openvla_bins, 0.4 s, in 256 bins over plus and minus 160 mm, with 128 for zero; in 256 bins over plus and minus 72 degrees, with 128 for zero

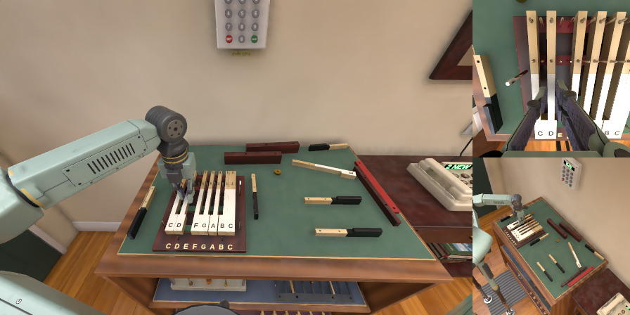R -155 114 567, 1 77 64, 100 1 -2, 16. Base. Camera 519, 0 -77 -64

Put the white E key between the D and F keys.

151 101 115 128 122 123 48 128 128 128
